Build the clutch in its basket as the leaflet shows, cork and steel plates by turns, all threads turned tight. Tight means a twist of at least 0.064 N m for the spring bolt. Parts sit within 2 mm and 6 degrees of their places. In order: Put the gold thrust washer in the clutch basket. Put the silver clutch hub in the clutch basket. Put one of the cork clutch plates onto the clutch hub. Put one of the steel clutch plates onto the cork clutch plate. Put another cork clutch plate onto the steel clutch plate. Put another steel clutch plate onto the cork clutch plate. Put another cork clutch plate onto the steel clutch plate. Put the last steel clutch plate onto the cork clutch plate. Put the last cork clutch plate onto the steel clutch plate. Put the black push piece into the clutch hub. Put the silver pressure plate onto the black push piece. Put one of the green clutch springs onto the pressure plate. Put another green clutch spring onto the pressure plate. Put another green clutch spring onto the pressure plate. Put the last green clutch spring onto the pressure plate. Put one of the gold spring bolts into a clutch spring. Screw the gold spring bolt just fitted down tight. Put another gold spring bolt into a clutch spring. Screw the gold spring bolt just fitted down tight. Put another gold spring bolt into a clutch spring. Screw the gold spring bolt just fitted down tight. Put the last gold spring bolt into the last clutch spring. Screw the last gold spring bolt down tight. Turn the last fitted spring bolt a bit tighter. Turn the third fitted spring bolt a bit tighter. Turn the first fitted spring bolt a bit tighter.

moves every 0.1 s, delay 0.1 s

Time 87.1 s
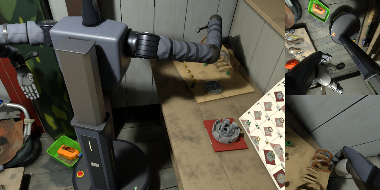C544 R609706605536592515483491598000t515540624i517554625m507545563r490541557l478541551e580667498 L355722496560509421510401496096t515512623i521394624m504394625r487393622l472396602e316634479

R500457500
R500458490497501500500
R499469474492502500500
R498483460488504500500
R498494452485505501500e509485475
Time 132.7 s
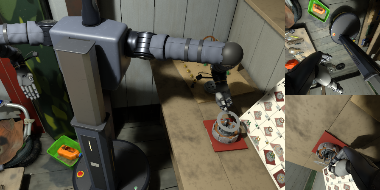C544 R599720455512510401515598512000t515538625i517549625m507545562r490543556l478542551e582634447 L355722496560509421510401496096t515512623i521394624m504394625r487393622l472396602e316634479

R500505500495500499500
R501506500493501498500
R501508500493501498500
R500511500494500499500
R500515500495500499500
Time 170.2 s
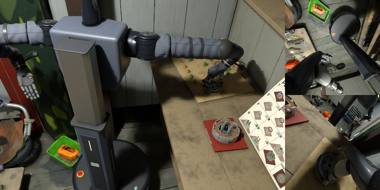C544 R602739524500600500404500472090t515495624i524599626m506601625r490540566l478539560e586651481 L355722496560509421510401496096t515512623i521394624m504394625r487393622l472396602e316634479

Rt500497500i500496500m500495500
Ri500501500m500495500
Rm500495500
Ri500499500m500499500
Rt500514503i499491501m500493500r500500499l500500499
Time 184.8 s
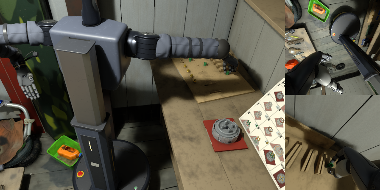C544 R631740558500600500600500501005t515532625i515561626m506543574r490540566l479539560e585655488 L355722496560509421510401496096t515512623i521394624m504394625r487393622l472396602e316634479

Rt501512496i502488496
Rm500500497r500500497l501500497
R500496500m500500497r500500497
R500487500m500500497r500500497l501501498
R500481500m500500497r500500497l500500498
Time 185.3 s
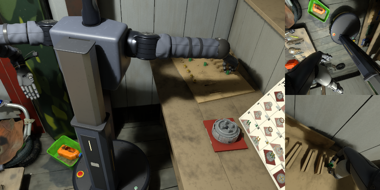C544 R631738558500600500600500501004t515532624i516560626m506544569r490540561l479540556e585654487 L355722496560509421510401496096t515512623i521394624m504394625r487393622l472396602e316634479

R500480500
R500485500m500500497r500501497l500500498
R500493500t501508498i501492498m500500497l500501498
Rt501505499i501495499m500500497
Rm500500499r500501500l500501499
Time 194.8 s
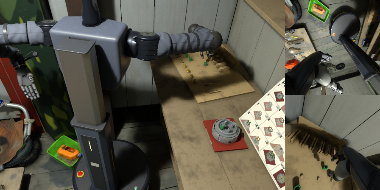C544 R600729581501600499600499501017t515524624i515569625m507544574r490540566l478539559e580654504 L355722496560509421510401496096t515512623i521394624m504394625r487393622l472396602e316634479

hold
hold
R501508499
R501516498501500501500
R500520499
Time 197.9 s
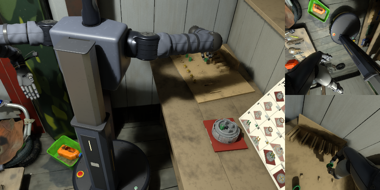C544 R600732580500600500600500501005t515532624i516559625m507544566r490541558l479540553e580655504 L355722496560509421510401496096t515512623i521394624m504394625r487393622l472396602e316634479

R500499498
R499499487500503500500t502510497m500501498r500501499l500501499
R500497475500507500500
R501496463500511500500
R501495454499513500500r499502499
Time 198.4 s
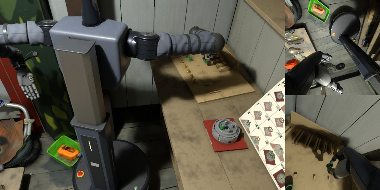C544 R600731573500600501600500494005t516532624i516560625m507545563r490541556l478541551e582654500 L355722496560509421510401497096t515512623i521394624m504394625r487393622l472396602e316634479

R500495450499514500500
R500494448500515501500
R500494448500515501500
R500495448499515500500
R500495448499515500500
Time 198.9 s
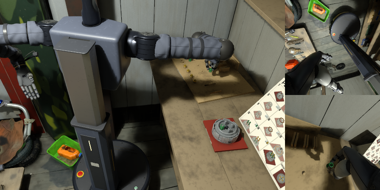C544 R601727542500600501593500464005t516532624i516560625m507545563r490543556l478541551e587650476 L355722496560509421510401496096t515512623i521394624m504394625r487393622l472396602e316634479

R500495448499515501500
R501494448499515501500
R501494448499515500500
R500494448500515500500
R500494449500515501500
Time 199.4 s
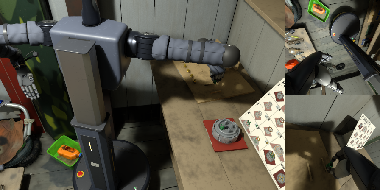C544 R601724513500600501579500439005t516532624i516560625m507545563r490543556l478541551e585643455 L355722496560509421510401496096t515512623i521394624m504394625r487393622l472396602e316634479

R500494449499515501500e490489463
R500495449499515500500e487490462
R501495449499515500500e485488463
R501494448499515500500e482488463
R500494449500515500500
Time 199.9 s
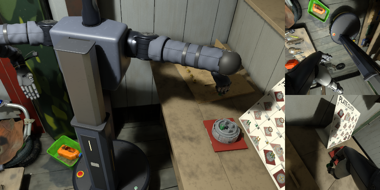C544 R601721484500600500558500419005t516532624i516560625m507545563r490543556l478541551e577636434 L355722496560509421510401496096t515512623i521394624m504394625r487393622l472396602e316634479

R500494449500515501500
R500494448499515501500
R500494449499514500500e475489470
R501494449500514500500e473491471
R501494449500515500500e473490474
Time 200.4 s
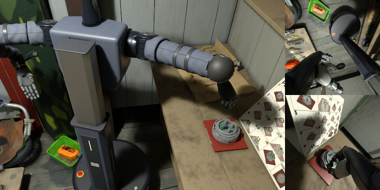C544 R601717455500600500533500406005t516532624i516560625m507545563r490543556l478541551e563629417 L355722496560509421510401497096t515512623i521394624m504394625r487393622l472396602e316634479

R501495450499515500500e475491478
R501498456499513500500e480494484
R500507471499508500500
R500514486500504500500
R501510495
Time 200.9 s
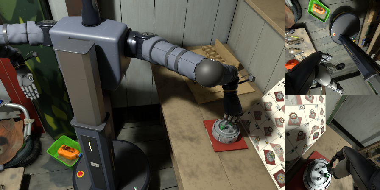C544 R601718436500600500514500401005t516532624i516560625m507545563r490543556l478541551e555627410 L355722496560509421510401496096t515512623i521394624m504394625r487393622l472396602e316634479

R501503499
hold
hold
R499505500
R499509500
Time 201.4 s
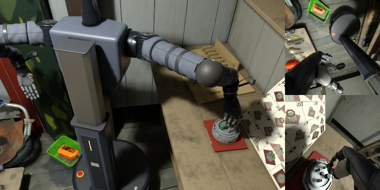C544 R601721435500600500514500401005t516532624i516560625m507545563r490543556l478541551e556627410 L355722496560509421510401496096t515512623i521394624m504394625r487393622l472396602e316634479

R500510500
R500509500
R500509500
R500511500e504506502
R500512500e504507502
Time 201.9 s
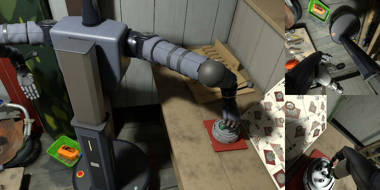C544 R601726435500600500514500401005t516532624i516560625m507545563r490543556l478541551e558629411 L355722496560509421510401496096t515512623i521394624m504394625r487393622l472396602e316634479

R500512500e505506504 L500500500
R500507500
hold
hold
hold
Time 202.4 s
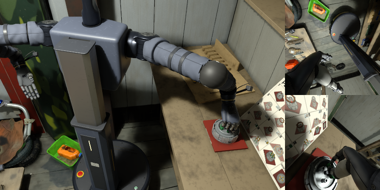C544 R601730435500600500514500401005t516532624i516560625m507545563r490543556l478541551e559631413 L355722496560509421510401496096t515512623i521394624m504394625r487393622l472396602e316634479

Rt501507498i500492497
Rt500502499i500497499
Rt500499500i500501500
Rt500498500i500502500
Rt500497500i500504500
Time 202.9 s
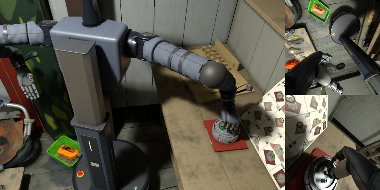C544 R601730435500600500514500401007t516531624i516561625m507545563r490543556l478541551e559631412 L355722496560509421510401496096t515512623i521394624m504394625r487393622l472396602e316634479

Rt500496500i500504500
hold
Rt500496500
R500499500
R500491501t500496501
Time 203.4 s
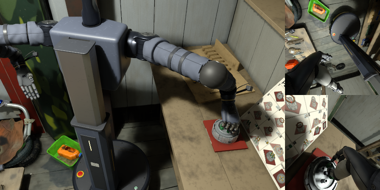C544 R601730435500600500514500401011t516529623i516565625m507545563r490543556l478541551e559631412 L355722496560509421510401496096t515512623i521394624m504394625r487393622l472396602e316634479

R500482501
R499478500t500500501i500501500m500499504r500499502l500499502
R499479499t499502500m500498507r500498506l501498505e491493494
R500487500i499501500m500498507r500499504l500499504e494498495
R501496500t499501500m499500505r501497504
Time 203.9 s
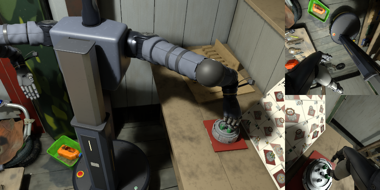C544 R601720435500600500514500401013t516527624i516566625m507543568r490541560l478540554e556627410 L355722496560509421510401496096t515512623i521394624m504394625r487393622l472396602e316634479

Rm499501504r500498504l500500502
Rm500500502
R499500502500501500500t500497500i500503500m500500502r500500502
R498500511500504500500m500500502r500501501l501500502
R497501522500509500500r500501501
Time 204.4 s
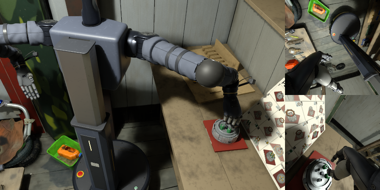C544 R601720437500600500511500401016t515525624i515569625m506543574r490539565l478540557e557628411 L355722496560509421510401496096t515512623i521394624m504394625r487393622l472396602e316634479

R496502533499513500500r500501501e522514517
R495502541499516500500r500500501l500500501e525518521
R494501545500518500500l500499501
R493501545500518500500
R493502545500518500500
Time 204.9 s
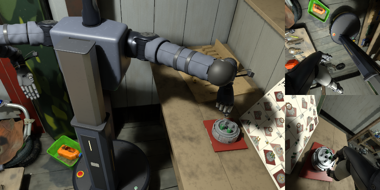C544 R598721459500600499480499402017t515524624i515569625m506543574r490540566l479539559e570636424 L355722496560509421510401496096t515512623i521394624m504394625r487393622l472396602e316634479

R493502545501518500500
R493502545501518501500
R494502545500518501500
R494501545500518500500
R493501545500518500500
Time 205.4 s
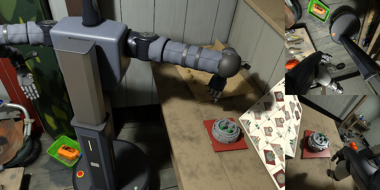C544 R594722482500600499451499413017t515524624i515569625m506543574r490540566l479539560e579640439 L355722496560509421510401496096t515512623i521394624m504394625r487393622l472396602e316634479

R493501545501518500500
R493502545501518500500
R493502544500518500500
R494502544500518500500
R494501545501518500500e506503532
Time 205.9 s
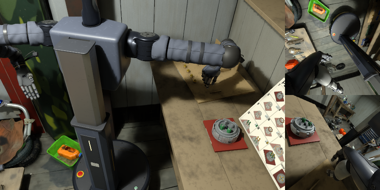C544 R590723510500600499421499438017t515524624i515569625m506543574r490540566l479539560e586645461 L355722496560509421510401496096t515512623i521394624m504394625r487393622l472396602e316634479

R493501545501518500500e504500531
R493501545501518500500
R493501545501518500500
R494502545501518500500
R494502544500518500500
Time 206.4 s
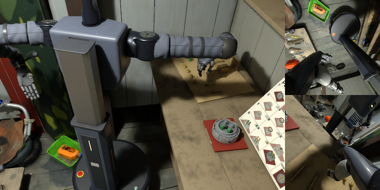C544 R587723533499600499406499466017t515524624i515569625m506543574r490540566l479539560e587645475 L355722496560509421510401496096t515512623i521394624m504394625r487393622l472396602e316634479

R493501544500518500500
R493501545501518499500
R493501545501518499500
R493501545501518500500
R494502544501518500500
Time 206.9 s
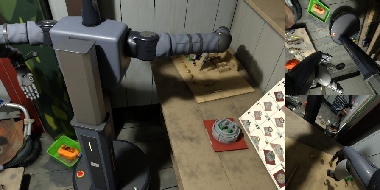C544 R582724561499600499400499504017t515524624i515569625m506543574r490540566l479539560e584649495 L355722496560509421510401496096t515512623i521394624m504394625r487393622l472396602e316634479

R494502544500518500500e491503529
R493501545500518500500
R493501545501517499500
R494502543501517499500
R495503540501516499500
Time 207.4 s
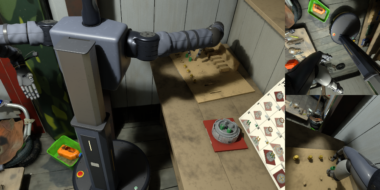C544 R579725586499600499407499538017t515524624i515569625m506543574r490540566l479539560e578652511 L355722496560509421510401496096t515512623i521394624m504394625r487393622l472396602e316634479

R496509528501512499500
R498513516501507500500
R500509506
hold
hold
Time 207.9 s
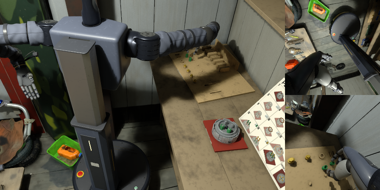C544 R577729594499600500413499549017t515524624i515569625m506543574r490540566l479539560e573655517 L355722496560509421510401496096t515512623i521394624m504394625r487393622l472396602e316634479

hold
R500500500
R500505500
R500512500499500499500
R500518500
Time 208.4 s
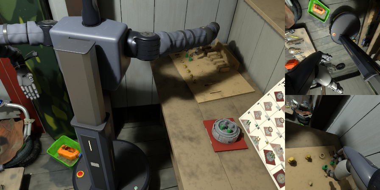C544 R577732594500600500413500549017t515524624i515569625m506543574r490540566l479539560e573657518 L355722496560509421510401496096t515512623i521394624m504394625r487393622l472396602e316634479

R500520500
R499518500
R500514500
R500509500
R500504500
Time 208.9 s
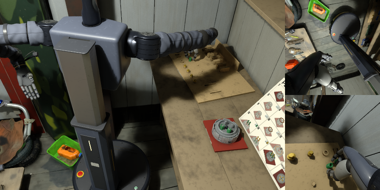C544 R577740594500600499413500549017t515524624i515569625m506543574r490540566l479539560e569662521 L355722496560509421510401496096t515512623i521394624m504394625r487393622l472396602e316634479

hold
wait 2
Rt500505500i500495500
hold
Rt500505500i500495500
Rt500504500i500495500
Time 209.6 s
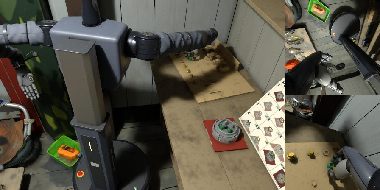C544 R577740594500600500413500549011t515529624i515565625m506543574r490540566l479539560e569662521 L355722496560509421510401496096t515512623i521394624m504394625r487393622l472396602e316634479

Rt500504500i500495500
Rt500504500i501495500
Rt500499500i500499500
Rt500504498i500495498m500500499
Rt501509497i501491497m500500497r500500497l501501498
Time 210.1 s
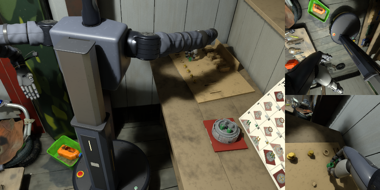C544 R577740594500600500413500549006t515531625i516561626m506543574r490540566l479539560e569662521 L355722496560509421510401496096t515512623i521394624m504394625r487393622l472396602e316634479

Rt501512496i502489496
R500495499t501511497m500500497r500500497l501500497
R500487500m500500497r500500497l500500498
R501481500m500500497r500500497l500500498
R500480500m500500497r500500497l500500498
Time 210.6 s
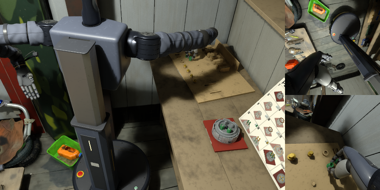C544 R578737594500600500413500549004t515532624i516559625m506544570r490540562l479539556e571659519 L355722496560509421510401496096t515512623i521394624m504394625r487393622l472396602e316634479

R500485500
R500493500m500500497r500501497l500501498
hold
Rm500500497l500501498
hold
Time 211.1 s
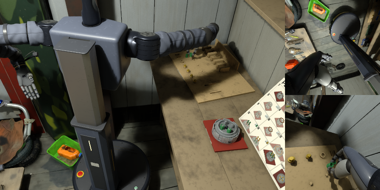C544 R577732594500600499413500549004t515532624i516559625m507544565r490541558l478541553e573657518 L355722496560509421510401496096t515512623i521394624m504394625r487393622l472396602e316634479

R501499493500499500500m500501498r500501499l500501498
R503498482500498500500
R507497469500498500500
R508495459500497500500m500500499r499501499
R509494453500496500500
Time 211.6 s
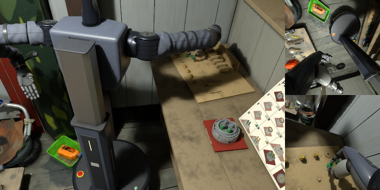C544 R579731584501600499411501546005t515532624i516559625m507545563r490541557l478542551e578655510 L355722496560509421510401497096t515512623i521394624m504394625r487393622l472396602e316634479

R509495450500496501500
R509495450500496501500e513488458
R510494450500496500500
R510494450500495500500
R509495450499495501500
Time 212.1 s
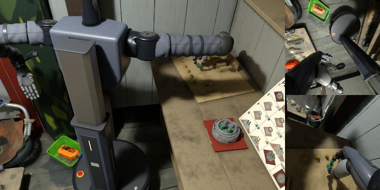C544 R585727554501600500408501538005t515532624i516559625m507545563r490542556l478542551e587647480 L355722496560509421510401497096t515512623i521394624m504394625r487393622l472396602e316634479

R509495450499496501500
R510495450500496500500
R510494450500496500500
R509494450499496501500
R509495451499496501500
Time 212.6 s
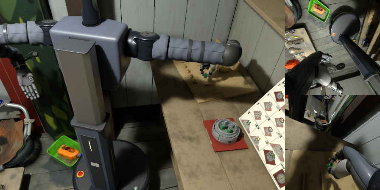C544 R590724526500600500405500531005t515532624i516559625m507545563r490542556l478542551e586644457 L355722496560509421510401496096t515512623i521394624m504394625r487393622l472396602e316634479

R510495451499496500500
R510495450500496500500
R509495450500496500500e489495468
R509495450499496500500e489498471
R509495450499495500500e487498472
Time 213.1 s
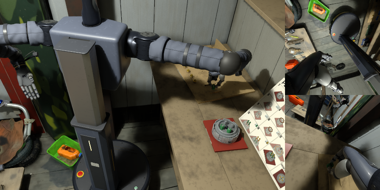C544 R596721498501600500403501523005t515532624i516559625m507545563r490542556l478542551e579640439 L355722496560509421510401496096t515512623i521394624m504394625r487393622l472396602e316634479

R510495451500496501500
R510495451500496501500
R510494450499496500500
R509494450499496500500
R509494451499496500500e488497483
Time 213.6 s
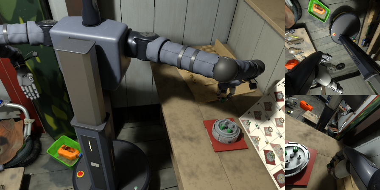C544 R601718470500600501401500515005t515532624i516559625m507545563r490542556l478542551e572636426 L355722496560509421510401496096t515512623i521394624m504394625r487393622l472396602e316634479

R510495450499496500500e488499484
R510496451500496500500
R509497453500496500500t502511497i501491497r500501499
R507502464499496500500
R504511479
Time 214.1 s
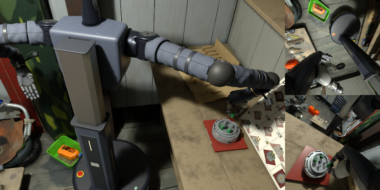C544 R606717444500600501400500508005t516533624i516560625m507545563r490543556l478542551e567635420 L355722496560509421510401496096t515512623i521394624m504394625r487393622l472396602e316634480

R501514492
hold
R500501500
hold
R500500500
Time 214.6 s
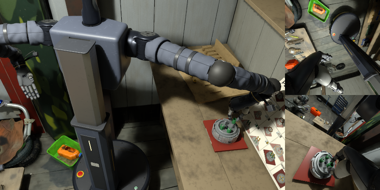C544 R606720442500600500400500507005t516533624i516560625m507545563r490543556l478542551e568636421 L355722496560509421510401496096t515512623i521394624m504394625r487393622l472396602e316634479

R500503501
R500507501
R500509501
R500508501
R500508500e500507500
